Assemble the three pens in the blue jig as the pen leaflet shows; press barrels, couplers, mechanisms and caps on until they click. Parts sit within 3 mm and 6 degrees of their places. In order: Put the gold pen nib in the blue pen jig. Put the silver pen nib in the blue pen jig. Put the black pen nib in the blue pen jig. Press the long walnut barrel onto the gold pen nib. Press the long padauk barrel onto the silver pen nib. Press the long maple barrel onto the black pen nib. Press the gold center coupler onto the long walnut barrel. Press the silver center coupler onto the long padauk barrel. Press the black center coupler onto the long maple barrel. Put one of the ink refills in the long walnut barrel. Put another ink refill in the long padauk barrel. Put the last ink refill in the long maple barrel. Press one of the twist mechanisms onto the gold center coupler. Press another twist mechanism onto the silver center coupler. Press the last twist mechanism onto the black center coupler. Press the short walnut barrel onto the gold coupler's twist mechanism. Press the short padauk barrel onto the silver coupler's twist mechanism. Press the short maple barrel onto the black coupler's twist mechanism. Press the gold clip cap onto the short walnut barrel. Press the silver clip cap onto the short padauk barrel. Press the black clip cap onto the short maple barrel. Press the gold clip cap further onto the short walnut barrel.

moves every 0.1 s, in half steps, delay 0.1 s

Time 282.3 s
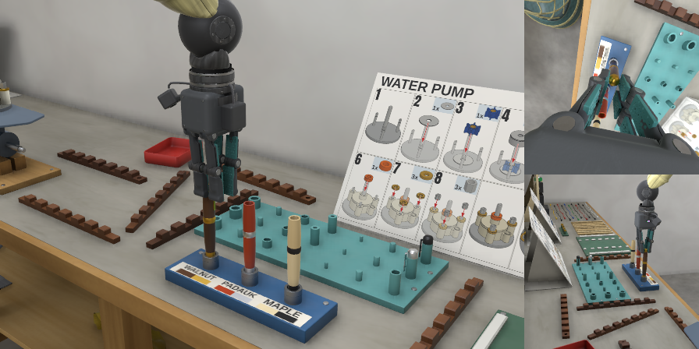C521 R480583458500600500561500579018e413433420

R500494500
R500494500
hold
R498494500
R500482500
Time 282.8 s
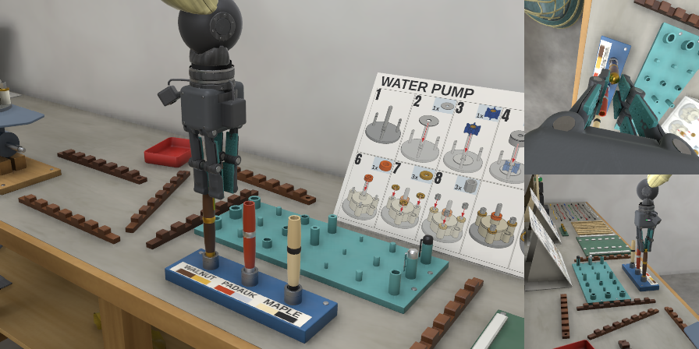C521 R480582458500600500561500579018e413432419

R502470500500500500514
R514474499
R532488498
R558504496
R576516495
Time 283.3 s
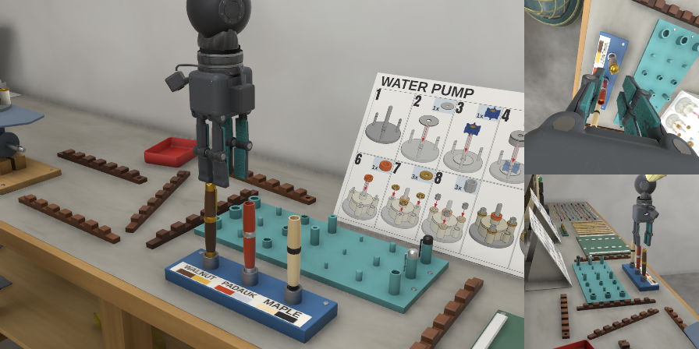C521 R485577458500600500561500579032e412431418

R590522495
R598526494
R602530496
R602532494500500500500
R602532494
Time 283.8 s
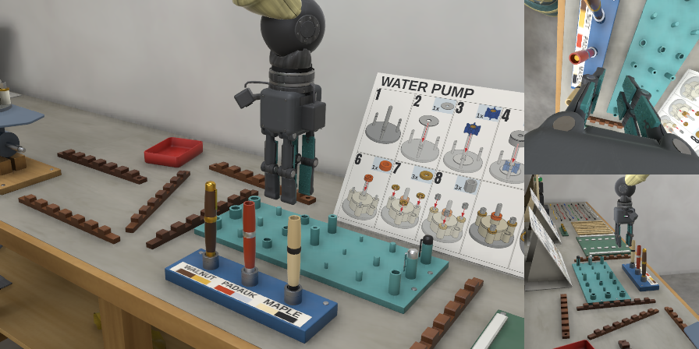C521 R510583456499600500561501579032e431441418

R602530494
R602530496
R602530494
R600530494
R596530494
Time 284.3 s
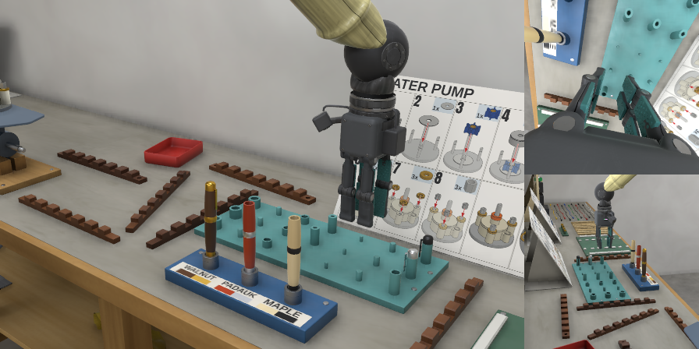C521 R538592455499600499561501579032e451458417

R584530495
R570528498
R552526499
R534526500
R516524501
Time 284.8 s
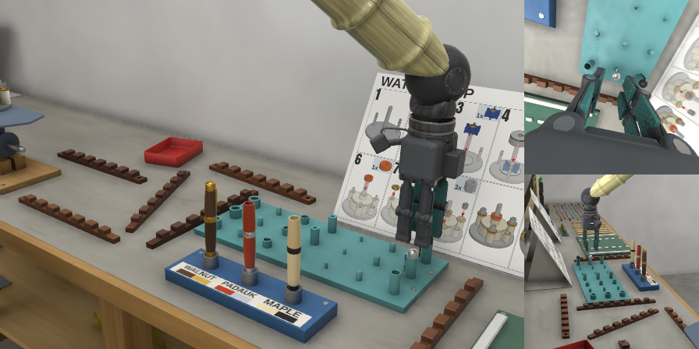C521 R558600453499600499561501579032e465475415

R504518502
R498512500
R498506500
hold
hold
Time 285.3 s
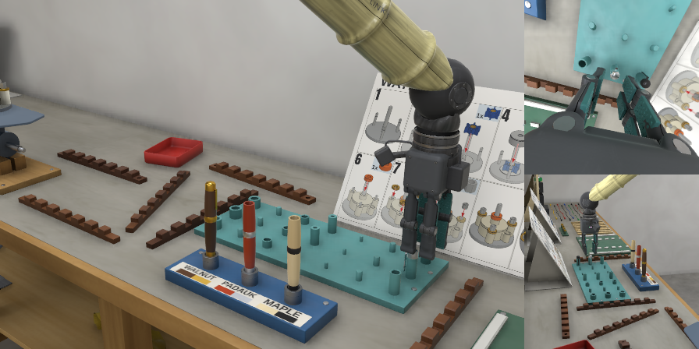C521 R559604453500600500561500579032e467479415

R498500500
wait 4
R500506502
R500512504
R500516502
R498516502
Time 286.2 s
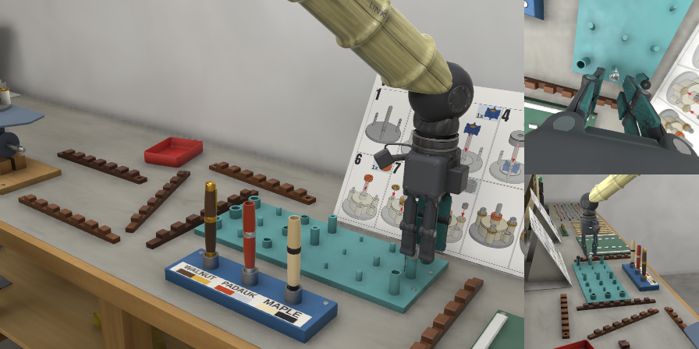C521 R559605454500600500561500579032e467480416

R498512500
R498506500500500500468
R500500500
hold
hold
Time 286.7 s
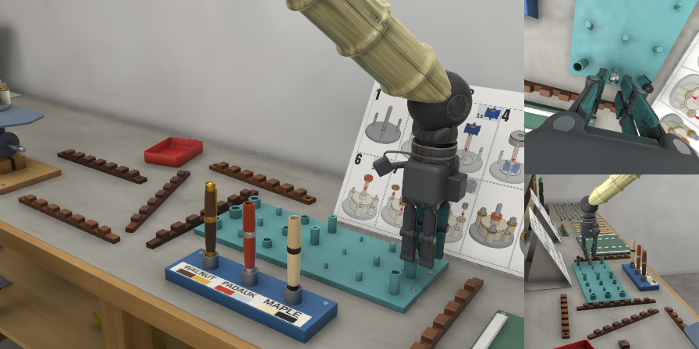C521 R559608454499600500561501579015e468481416

hold
R500494500
R500488500
R500480500
R500472502
